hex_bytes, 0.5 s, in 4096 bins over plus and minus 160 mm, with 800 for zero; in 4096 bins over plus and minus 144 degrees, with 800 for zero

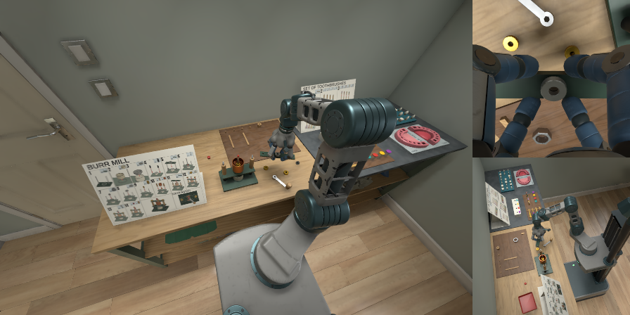R 208 591 518, 0 100 0, -61 0 79, 42, tips 0 -31 157, 31 0 157, 0 30 157, -30 0 157. Base. Head -15 50. Camera 1562, 0 76 64, 100 0 0

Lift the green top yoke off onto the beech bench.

740799CC77FD806881D4E8008008008047F38047F37FC8048037F37FC800800800800800
